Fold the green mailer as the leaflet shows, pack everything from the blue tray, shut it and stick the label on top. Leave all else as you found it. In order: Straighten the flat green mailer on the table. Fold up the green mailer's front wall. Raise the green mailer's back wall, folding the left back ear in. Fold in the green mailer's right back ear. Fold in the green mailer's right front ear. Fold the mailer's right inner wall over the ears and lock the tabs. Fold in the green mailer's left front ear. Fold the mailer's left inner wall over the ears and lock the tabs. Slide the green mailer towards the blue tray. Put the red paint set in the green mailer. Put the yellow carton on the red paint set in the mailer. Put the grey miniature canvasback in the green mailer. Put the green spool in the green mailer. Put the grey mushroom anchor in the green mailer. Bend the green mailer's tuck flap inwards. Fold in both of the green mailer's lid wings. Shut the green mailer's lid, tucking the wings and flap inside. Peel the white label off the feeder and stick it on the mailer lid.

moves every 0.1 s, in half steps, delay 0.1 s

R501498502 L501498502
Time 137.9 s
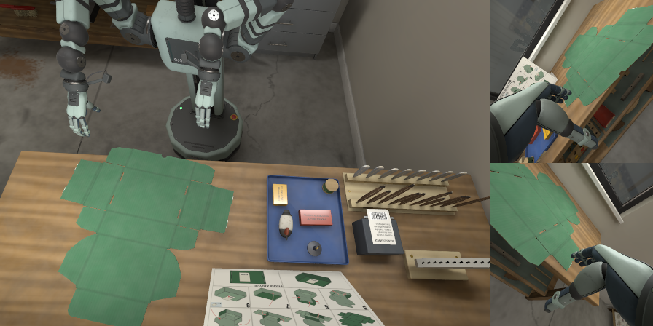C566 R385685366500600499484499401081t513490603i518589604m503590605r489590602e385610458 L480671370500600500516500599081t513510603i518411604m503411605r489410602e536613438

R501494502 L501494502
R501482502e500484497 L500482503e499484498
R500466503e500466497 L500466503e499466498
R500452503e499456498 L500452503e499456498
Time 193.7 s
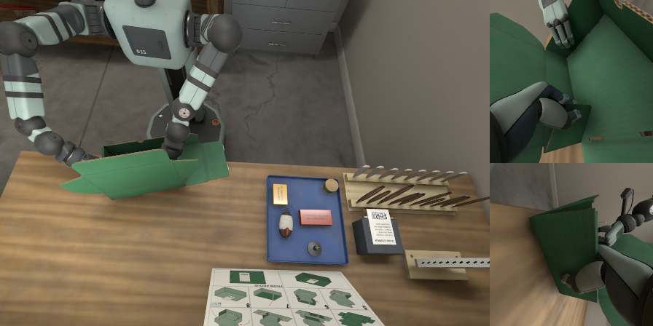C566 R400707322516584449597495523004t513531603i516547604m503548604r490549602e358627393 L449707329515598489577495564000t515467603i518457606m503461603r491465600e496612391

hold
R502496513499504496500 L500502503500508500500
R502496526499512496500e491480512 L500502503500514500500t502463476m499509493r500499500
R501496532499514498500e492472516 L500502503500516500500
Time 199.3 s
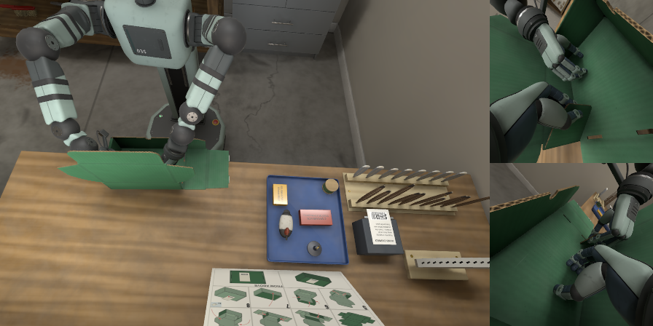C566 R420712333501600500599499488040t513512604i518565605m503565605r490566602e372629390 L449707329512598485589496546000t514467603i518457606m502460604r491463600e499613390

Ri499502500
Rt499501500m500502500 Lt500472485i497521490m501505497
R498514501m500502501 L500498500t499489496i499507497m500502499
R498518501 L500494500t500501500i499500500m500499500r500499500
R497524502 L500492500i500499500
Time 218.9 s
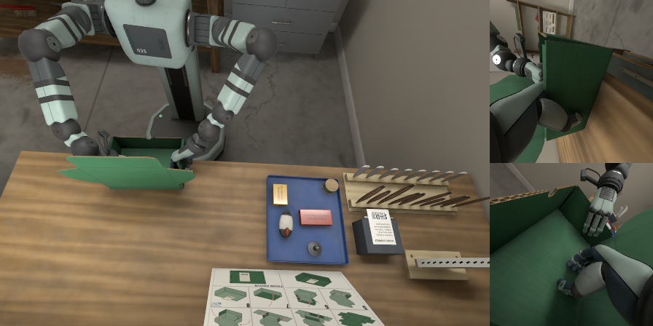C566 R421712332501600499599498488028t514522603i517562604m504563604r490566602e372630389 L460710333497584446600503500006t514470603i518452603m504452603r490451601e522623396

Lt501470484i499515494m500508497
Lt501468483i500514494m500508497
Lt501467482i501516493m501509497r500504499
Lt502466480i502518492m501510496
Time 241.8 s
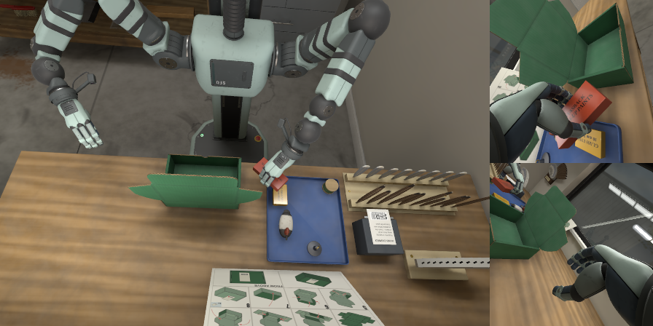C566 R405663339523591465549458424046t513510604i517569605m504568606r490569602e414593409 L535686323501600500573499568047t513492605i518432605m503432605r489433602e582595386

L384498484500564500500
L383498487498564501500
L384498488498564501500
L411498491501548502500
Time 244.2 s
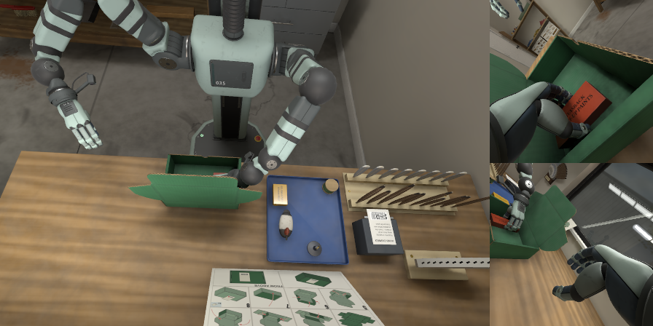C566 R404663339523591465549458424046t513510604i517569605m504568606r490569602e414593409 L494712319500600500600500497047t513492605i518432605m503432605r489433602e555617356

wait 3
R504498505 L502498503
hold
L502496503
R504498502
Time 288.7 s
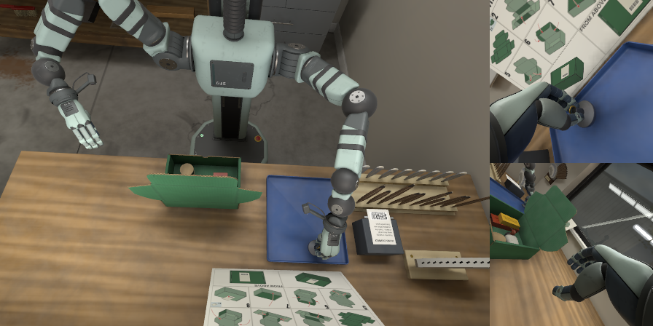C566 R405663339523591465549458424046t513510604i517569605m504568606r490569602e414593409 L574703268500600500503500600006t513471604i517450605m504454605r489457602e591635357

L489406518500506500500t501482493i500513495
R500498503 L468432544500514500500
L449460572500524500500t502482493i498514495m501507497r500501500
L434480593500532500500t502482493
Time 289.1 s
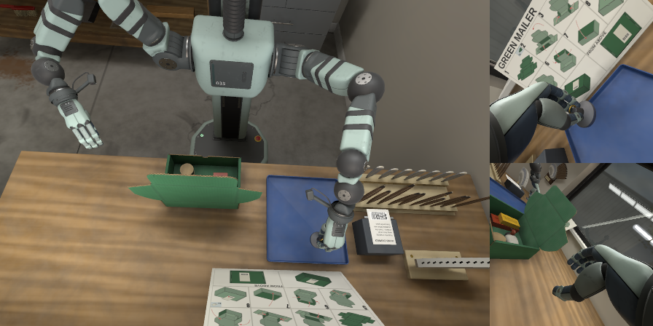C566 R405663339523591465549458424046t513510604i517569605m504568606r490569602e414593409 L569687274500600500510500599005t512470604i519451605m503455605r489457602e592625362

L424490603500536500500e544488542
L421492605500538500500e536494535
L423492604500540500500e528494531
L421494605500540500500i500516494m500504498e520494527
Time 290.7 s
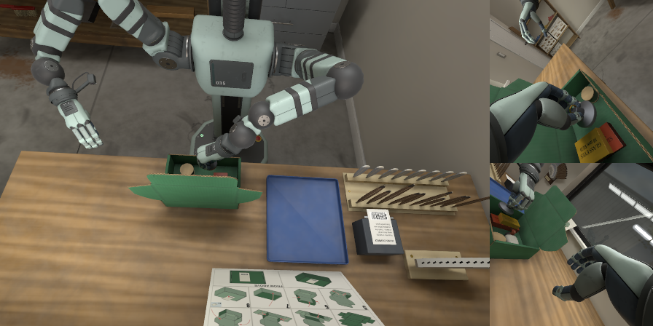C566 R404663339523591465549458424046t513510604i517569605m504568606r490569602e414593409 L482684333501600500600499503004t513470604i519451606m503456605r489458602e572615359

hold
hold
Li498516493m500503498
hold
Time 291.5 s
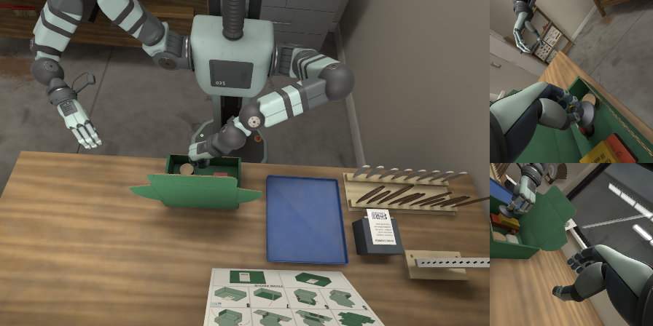C566 R404663339523591465549458424046t513510604i517569605m504568606r490569602e414593409 L479684333500600500600500498002t510469604i521452605m503456605r489458602e566615358

hold
Lt504481493i501516494m500502499
L501502502t500481493m500498501
L502526499t499481492i502519492
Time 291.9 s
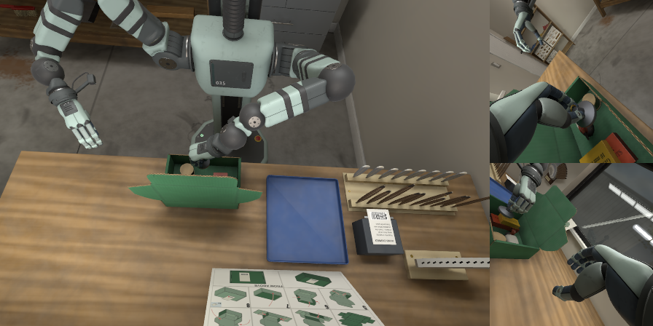C566 R404663339523591465549458424046t513510604i517569605m504568606r490569602e414593409 L479684333500600500600500498002t516469605i516449606m504460603r489459602e566615358

L502552496
L500566497t500483493m500501500
L500568500i502518493e492542476
L502562503
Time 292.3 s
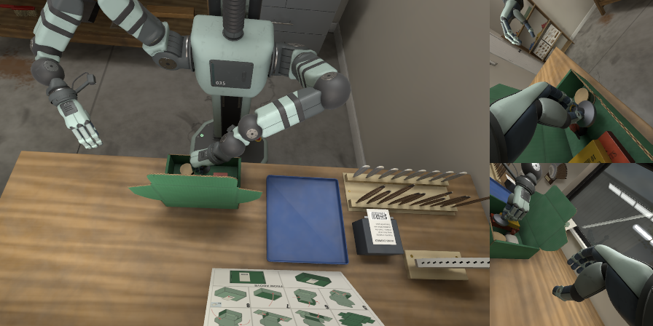C566 R404663339523591465549458424046t513510604i517569605m504568606r490569602e414593409 L479696332500600500600500498003t514469605i514449606m503459604r489459602e565620355

L504556502t499482493i502520492m500499500
L502546503
L501534502t502482493i495519492m500503499r500501500
L501518502t506482492i493509496m501506497r500502500
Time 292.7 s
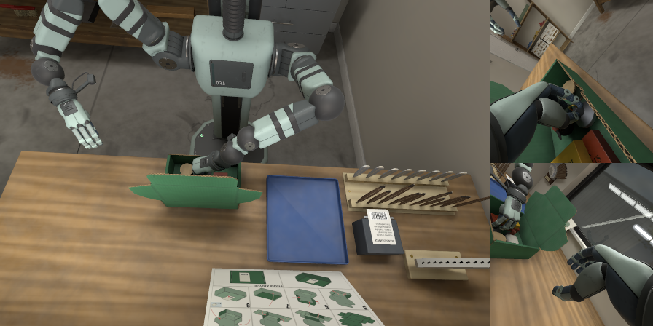C566 R404663339523591465549458424046t513510604i517569605m504568606r490569602e414593409 L479707333500600500600500498000t509466603i524455605m503457605r489459602e564627351

Lt505488495i496501500m501509496
Lt504489495i498501500m501508496
hold
Li499504498r500497500
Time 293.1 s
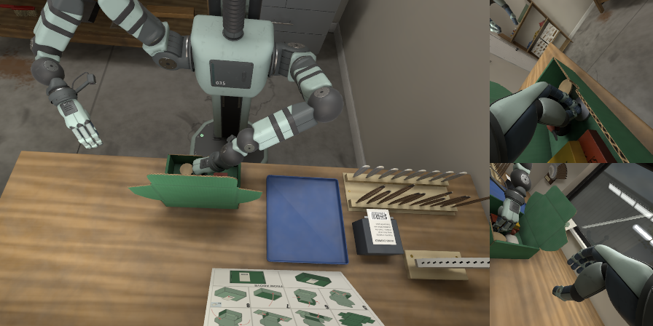C566 R404663339523591465549458424046t513510604i517569605m504568606r490569602e414593409 L479709333500600500600500498000t510459601i517462603m503455606r489461602e564629350

hold
R503498500
R506498501
hold
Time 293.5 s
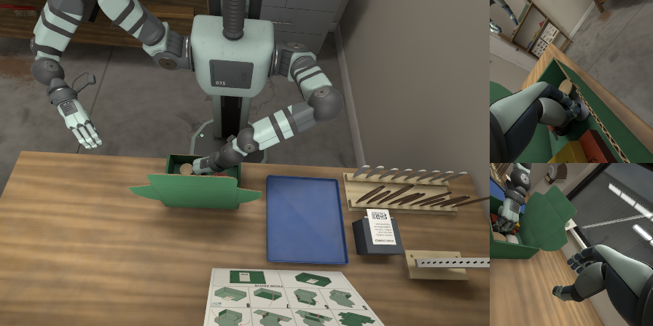C566 R404663339523591465549458424046t513510604i517569605m504568606r490569602e414593409 L479709333500600499600500498000t509459601i517462602m503455606r489458602e564629350

hold
hold
Li500503499
Lt504496498i500498500m500503497r500496500
Lt504509502i501488502m500494499r500489501
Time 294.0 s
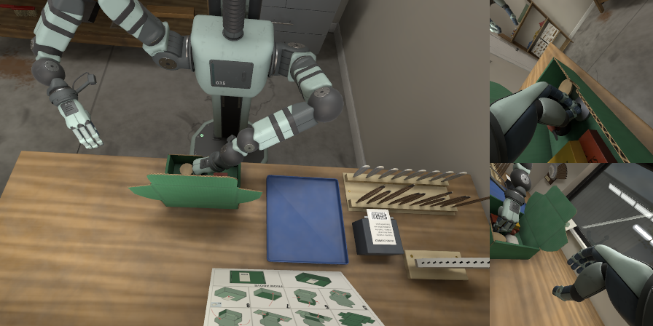C566 R405663339523591465549458424046t513510604i517569605m504568606r490569602e414593409 L479709333500600499600500498000t509459601i517462602m503455606r489458602e564629350

Lt503518503i501483503m500491499r500486501
Lt503519503i501481503m500489500r500490500
R501498502 L501500502i500482503m501491500r500493499
Li499487501m501494500
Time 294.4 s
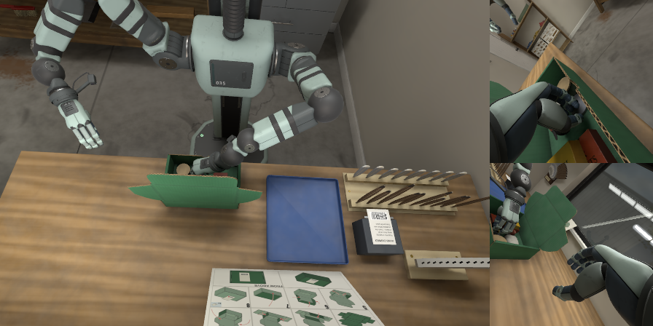C566 R405663339523591465549458424046t513510604i517569605m504568606r490569602e414593409 L479709333500600500600500498017t512475604i518447605m503444605r489445603e564629350

Li499490501
L501498502
L501486502m502502499
L501468502i499496500m502503499
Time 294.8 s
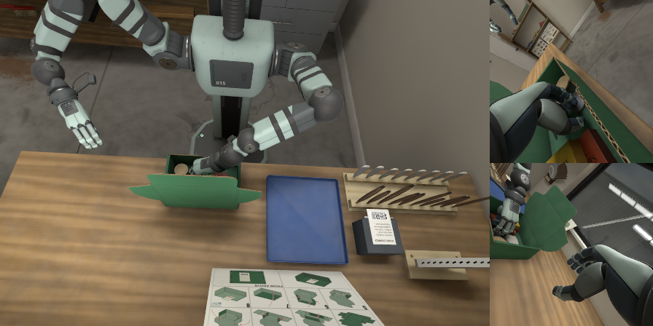C566 R405663339523591465549458424046t513510604i517569605m504568606r490569602e414593409 L479709333500600500600500498027t512478604i518439606m503438606r489442602e564629350

L500444503i499499500m501503500
L502424503i499501500m500503500
L502414503i500505500
L502416503i501506499m499501500
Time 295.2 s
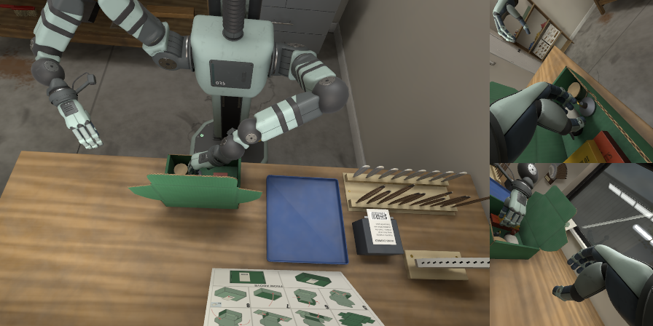C566 R405663339523591465549458424046t513510604i517569605m504568606r490569602e414593409 L479696333500600500600500498027t512479604i517437606m504442605r489442602e565622353

L501446502e503482510
Li500502500
hold
hold
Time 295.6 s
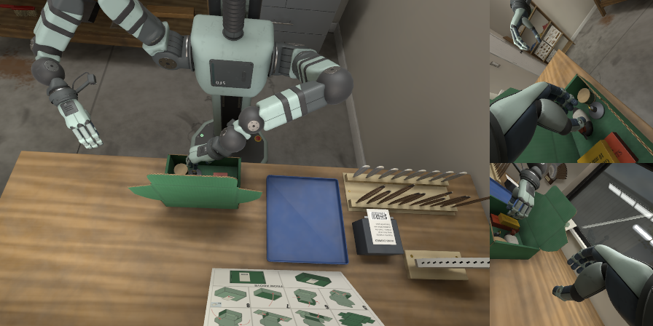C566 R405663339523591465549458424046t513510604i517569605m504568606r490569602e414593408 L479686333500600500600500498024t512479604i518442605m503443605r489442602e566617356

hold
hold
R502496503 L504498505
R502496503
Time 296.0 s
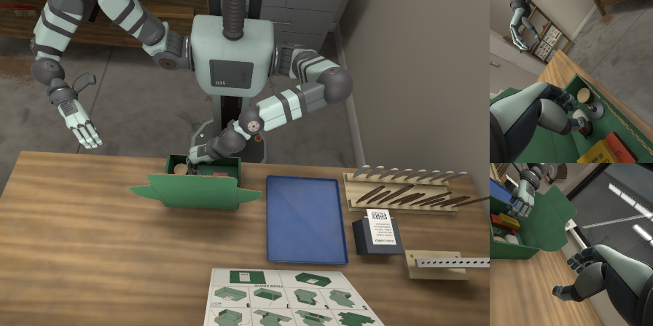C566 R405663339523591465549458424046t513510604i517569605m504568606r490569602e414593409 L479687333500600500600500498024t512479604i517442605m503443605r489442602e566617356

hold
R502498503
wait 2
L503500500
L504500499 B499499500
L508498497 B497498500
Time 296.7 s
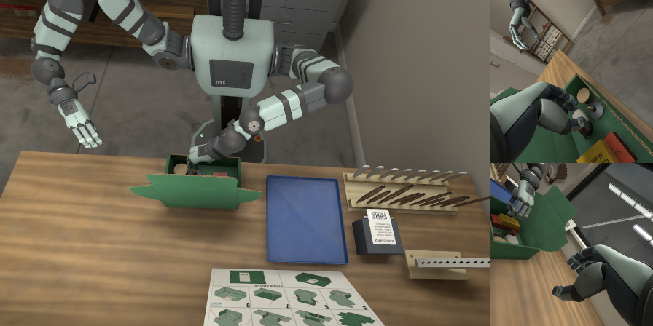C566 R405663339523591465549458424046t513510604i517569605m504568606r490569602e414593409 L479687333500600500600500498024t512479604i517442605m503443605r489442602e566617357

L508498494 B496496501
L510498493 B495495501
L512498489 B494494500
L512498486 B492493500
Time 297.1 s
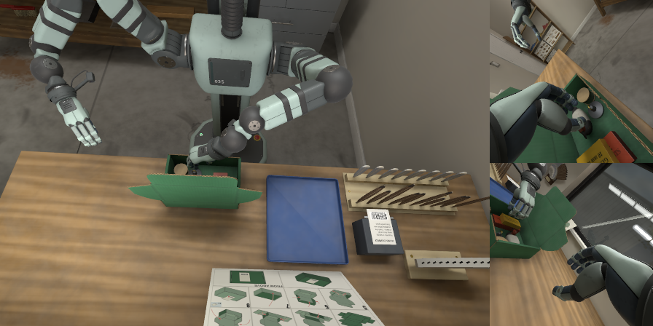C566 R403663341523591465549458424046t513510604i517569605m504568606r490569602e413593410 L479687333500600500600500498024t512479604i517442605m503443605r489442602e566618358

L517498485 B491492501
L517498485 B491492501
L519498481 B490491501
L519500479 B489490501
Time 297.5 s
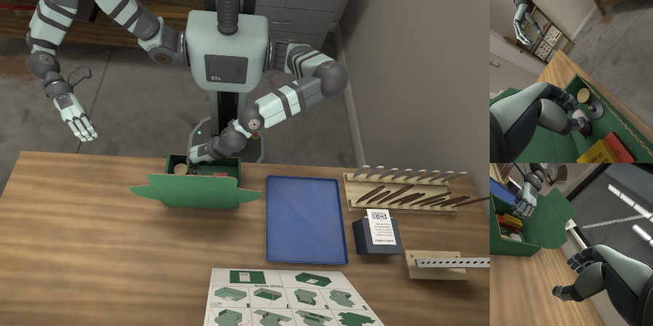C566 R400663345523591465549458424046t513510604i517569605m504568606r490569602e409593414 L479686333500600500600500498024t512479604i517442605m503443605r489442602e564618362

L520500480 B489490501
L519498479500502500500 B488490501
L522498476 B488489501
L522498476 B488489501
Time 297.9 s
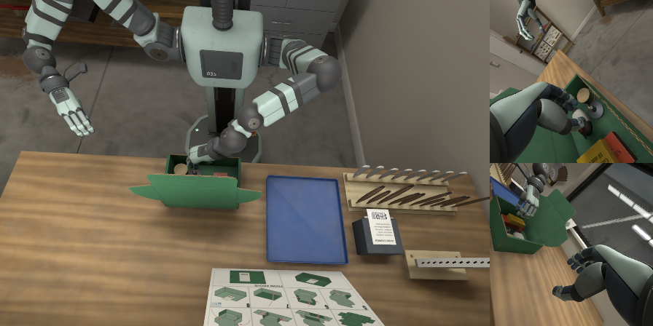C566 R396663350524591465549458424046t513510604i517569605m504568606r490569602e405593419 L479687333500600500600500498024t512479604i517442605m503443605r489442602e561619367

L521498477 B488489501
L521500477 B488489501
L520498480 B488490501
L519498481 B489490501
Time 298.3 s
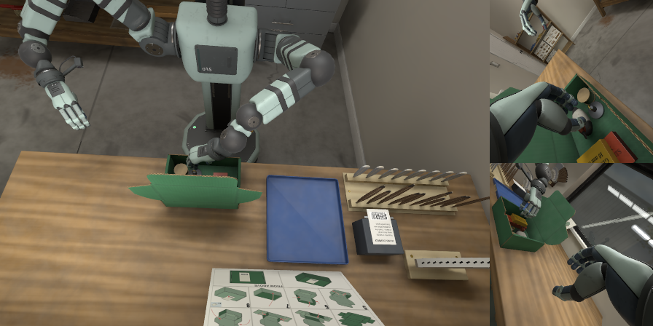C566 R392663355524591465550458424046t513510604i517569605m504568606r490569602e401593424 L479687333500600500600500498024t512479604i517442605m503443605r489442602e558619372

L519500481 B490490501
L517500483 B490491501
L515498484 B491492501
L515498487 B492493501
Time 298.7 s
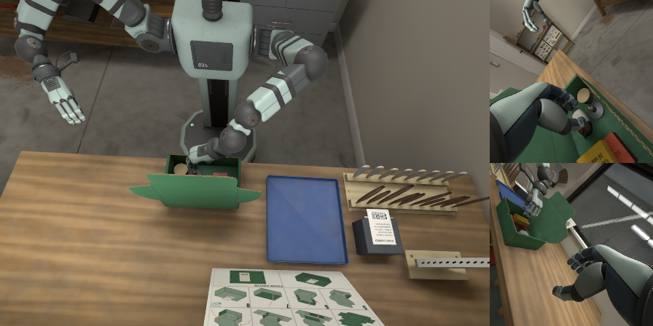C566 R388663358524591465550458424046t513510604i517569605m504568606r490569602e397593428 L479687333500600500600500498024t512479604i517442605m503443605r489442602e554620377

L513498488 B493494501
L510500490 B494495500
L510500493 B496496500
L506500495 B497497500
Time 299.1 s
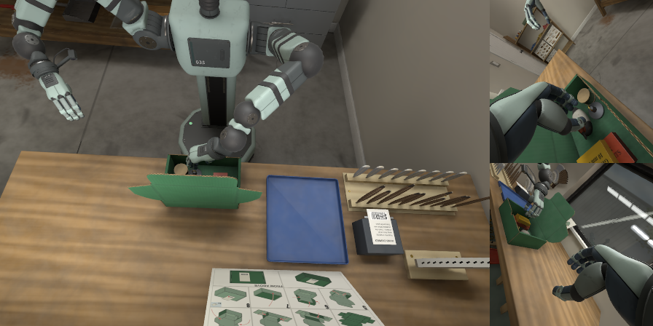C566 R386663362524591465550458424046t513510604i517569605m504568606r490569602e394593431 L479687333500600500600500498024t512479604i517442605m503443605r489442602e552621380

hold
hold
L504498502
hold
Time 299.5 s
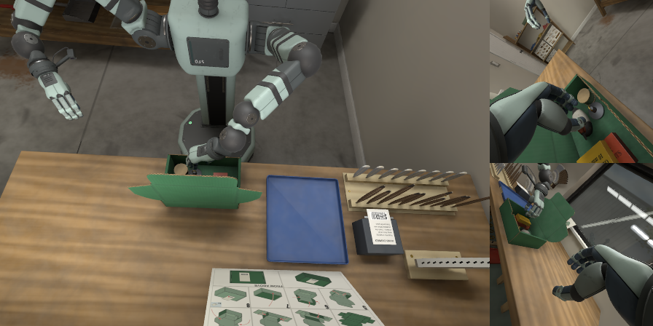C566 R385663362524591465550458424046t513510604i517569605m504568606r490569602e394593432 L479687333500600500600500498024t512479604i517442605m503443605r489442602e551621381

hold
hold
R521490482508502487500t500503500i500498500m500497500r500498500 L528482501512484513500t500503500i500497500m500497500r500497500
R540482460515504474500t500506500m500498499 L556466498525468524500t500507500i500494500m500493500r500493500
R552478449519506469500t501517498i500491500m500495499 L571460495530462530500t500508500i500492500m500492500r500492500
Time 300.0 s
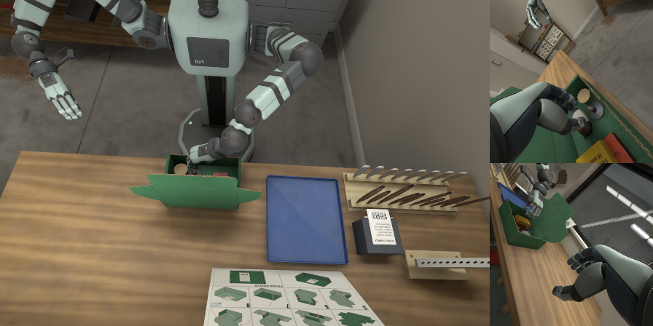C566 R387662361527590467548457423045t513510604i517568605m504568606r490568602e393593431 L481685333497600503600503503025t512479604i517442605m503442605r489442602e554622381

R550478450518506467500t500501500i500499500m500499500 L569460496530462530500
R544480452518506467500i501500500 L566462499531462529500
R543480454518506467500i500503500 L564460500531462529500
R544480452518506467500i500501500 L564460500529462529500
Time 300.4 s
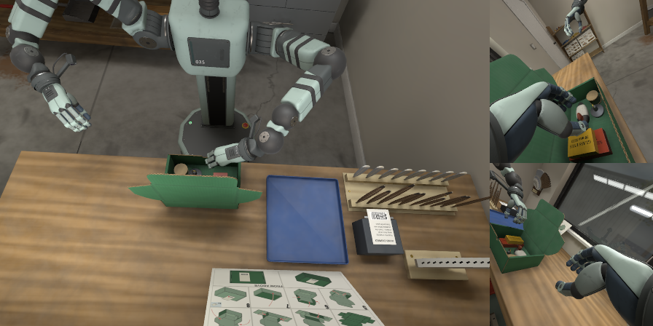C566 R398658350548585478534459415036t513517604i518565605m504565605r490567602e392595426 L495677332472594521592520534040t512486604i517434605m503434605r489434602e573628387

R546480451518506467500 L563462498529462529500
R549480452518506467500 L555460487528464531500
R549480452518506467500 L547456473528464531500
R548482450518506467500 L541454465528462531500
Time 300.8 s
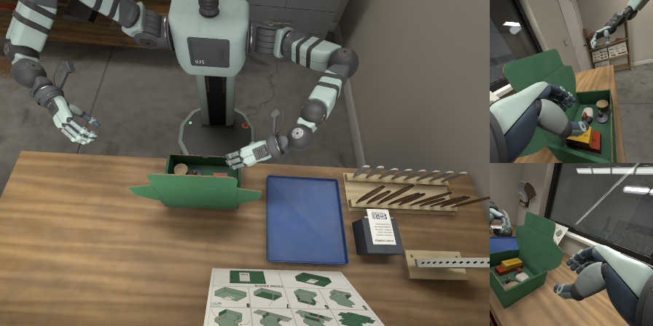C566 R409653339567573487521465409040t513513604i518566605m504565605r490567602e389599421 L507668331445579528572528563040t512487604i517434605m503434605r489434602e587636395

R546482451518506467500 L537454463528462531500
R546482451519506466500 L537454465527462533500
R547482453519506466500 L537454465525462531500
R549482452518508467500 L537454465525462531500
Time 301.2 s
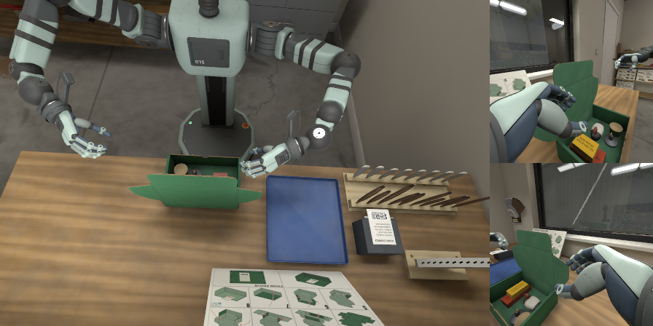C566 R418649329581558493511473404040t513513604i518566605m504565605r490567602e387604413 L514659323424560525548526584040t512487604i517434605m503434605r489434602e592642399

R549482452518508467500 L535454467527462533500
R549482452518506467500 L534454465525462531500
R549484449517506470500 L523458461523466528500e500512497
R549490434509504481500 L491474444515478517500
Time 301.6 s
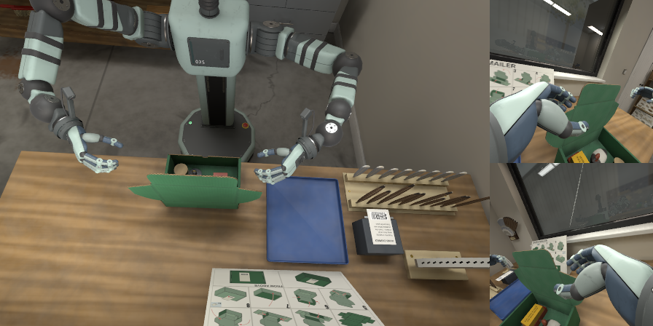C566 R431644317594534496500488401040t513513604i518566605m504565605r490567602e388610405 L522647313406534507512514598040t512487604i517434605m503434605r489434602e595645402

R548496427502502493500 L463492433
R528502450 L466500451501500502500
R508500484
hold
